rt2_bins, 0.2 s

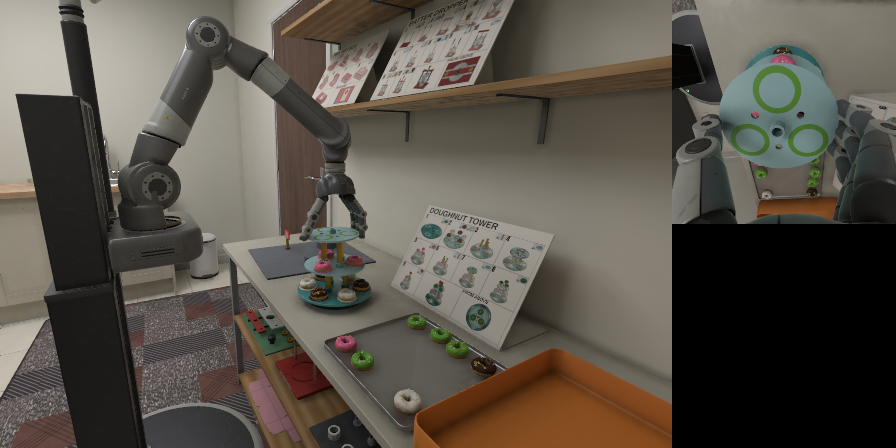R 536 -94 972, 0 0 -100, 99 -11 0, 152, tips 0 -96 174, 30 74 179, 0 79 178, -30 73 179. Base. Camera 52 -991 1246, 46 85 -24, 88 -48 0

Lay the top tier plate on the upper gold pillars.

0 128 128 128 128 128 128 26 128 127 127 128 128 128 128 128 128 128 128 128 128 128 128
